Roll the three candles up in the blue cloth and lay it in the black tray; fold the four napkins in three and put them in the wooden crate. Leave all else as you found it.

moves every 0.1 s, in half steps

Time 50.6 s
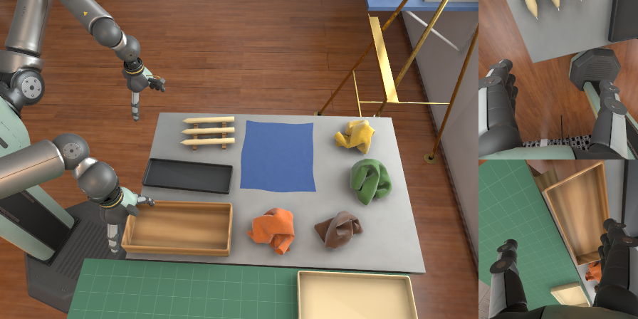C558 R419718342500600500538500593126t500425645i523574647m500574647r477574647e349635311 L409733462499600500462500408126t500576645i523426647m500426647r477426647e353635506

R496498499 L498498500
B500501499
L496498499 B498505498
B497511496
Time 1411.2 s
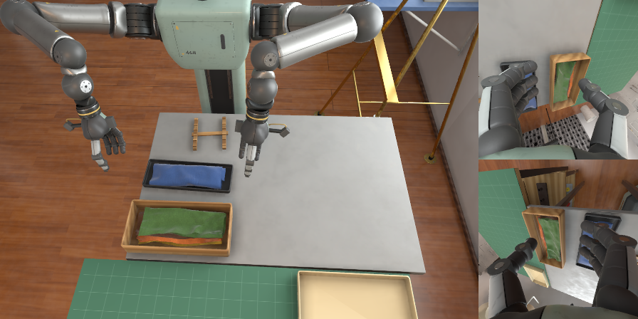C558 R395719395512592462506537593066t500457645i523541647m500541646r477542646e337654476 L498719388483592464494463407063t500541645i523461647m500460647r477460647e575648449

R472478532496500498500t500495500i500504500m500505500r500504500 L538480526496500502500t500504500i500495500m500495500r500495500
R472480532t500498500i500502500m500501500r500501500 L538480526496500502500t500502500i500498500m500498500r500498500
R474480530496500498500t500496500i500505500m500504500r500504500 L538480526496500502500t500505500i500496500m500495500r500495500
R476480530t500498500i500502500m500502500r500502500e481508539 L538480526t500502500i500499500m500499500r500499500
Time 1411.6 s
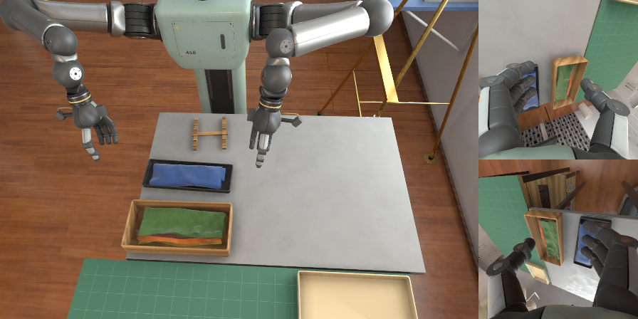C558 R389715401513590459506540591073t500454645i523545647m500544647r477544646e331657485 L506715393481590461495460409070t500544645i523457647m500457647r477457647e584650456

R476480528496498498500t500495500i500505500m500505500r500505500e484506535 L534480524498502502500t500505500i500496500m500496500r500496500e529498538
R478482526t500498500i500501500m500502500r500502500 L530482522496502502500t500502500i500498500m500498500r500498500e525492540
R483486521498500500500t500495500i500504500m500504500r500504500 L523486519t500505500i500495500m500495500r500495500e518498529
R489490515t500493500i500506500m500506500r500507500 L517490513t500507500i500493500m500493500r500493500e513504515
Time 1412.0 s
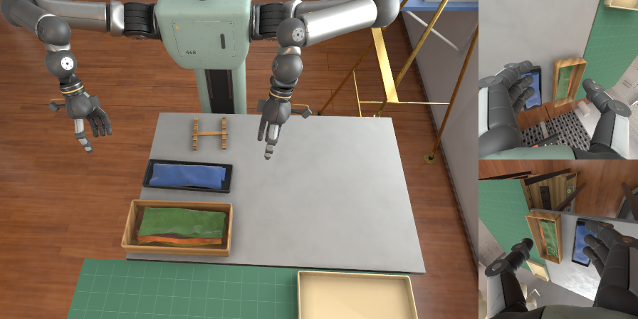C558 R384711406515589457506542590080t500451645i523548647m500548647r477548647e328659492 L512711398480589460494458410077t500548645i523454647m500453647r477454647e590650465

R494494506t500490500i500510500m500510500r500510500 L510494505t500510500i500490500m500490500r500490500e506502506
Rt500488500i500511500m500511500r500511500 L504498502t500512500i500489500m500489500r500489500
Rt500488500i500512500m500511500r500511500 Lt500513500i500488500m500489500r500489500
Rt500489500i500511500m500511500r500511500 Lt500512499i500488499m500489499r500489499
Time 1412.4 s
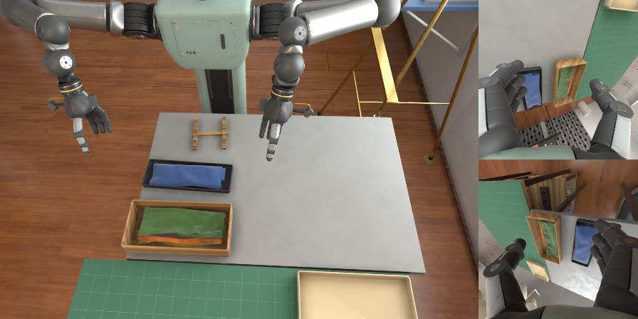C558 R383711407514589457506542590107t500437646i523562647m500562647r477562647e328659493 L513711398480589460494458409105t500562646i523439647m500439647r477439647e591650465

R500498504t500489500i500511500m500510500r500510500 Lt500510500i500489499m500489499r500489499
Rt500489499i500508500m500510500r500508500 Lt500510500i500492500m500491500r500488499
Ri500506500r500507500 Lt500506501i500493500m500492500r500492500
R500498502r500504500 Lt500505500i500495500r500496500
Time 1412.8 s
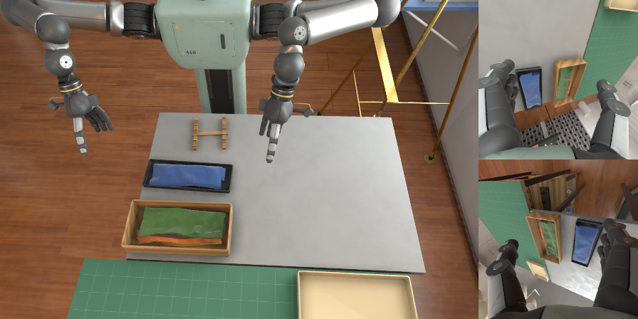C558 R383711407514589457506542590126t500426645i523573647m500574647r477574647e328659493 L513711398480589460494458409126t500572646i523428646m500427647r477426646e591650465

Rt500498500 Lt500504499
hold
hold
hold
Lt500501500
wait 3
R500498504
